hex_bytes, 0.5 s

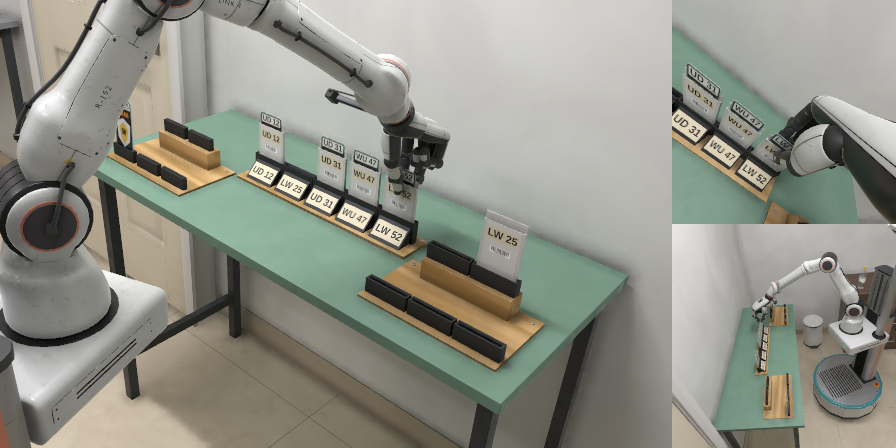R 165 638 1275, 3 100 6, 58 -6 81, 0, tips 22 56 176, 32 78 178, 4 75 177, -13 58 84, -29 54 77. Base. Camera 770, 3 50 86, 100 -5 0

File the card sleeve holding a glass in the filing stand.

800800800800800800F347F76C385480D8B48217EE8B383A8008008008137FF800800800800
